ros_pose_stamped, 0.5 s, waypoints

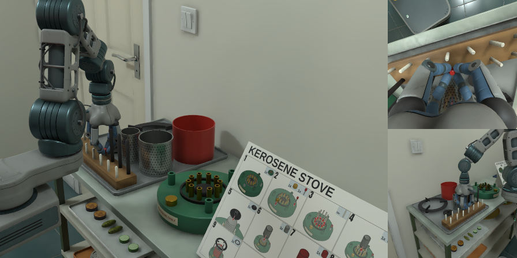R 467 106 62, 0 0 -100, 96 30 0, 14, tips 0 -17 157, 17 0 157, 0 16 157, -17 0 157. Camera -439 -1031 752, 70 59 -40, 65 -76 2
pose: {position: {x: 0.4673, y: 0.1056, z: 0.0618}, orientation: {x: 0.593, y: 0.805, z: 0.001, w: 0.001}}
gripper: {position: 0.0140}
thumb: {thumb_x: 0.0000, thumb_y: -0.0167, thumb_z: 0.1573}
index: {index_x: 0.0169, index_y: 0.0000, index_z: 0.1570}
middle: {middle_x: 0.0000, middle_y: 0.0164, middle_z: 0.1573}
ring: {ring_x: -0.0167, ring_y: 0.0000, ring_z: 0.1572}

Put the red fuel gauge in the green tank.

pose: {position: {x: 0.4671, y: 0.1056, z: 0.0621}, orientation: {x: 0.593, y: 0.805, z: 0.001, w: 0.001}}
gripper: {position: 0.0000}
thumb: {thumb_x: 0.0000, thumb_y: -0.0089, thumb_z: 0.1541}
index: {index_x: 0.0073, index_y: 0.0000, index_z: 0.1528}
middle: {middle_x: 0.0000, middle_y: 0.0052, middle_z: 0.1523}
ring: {ring_x: -0.0059, ring_y: 0.0000, ring_z: 0.1531}
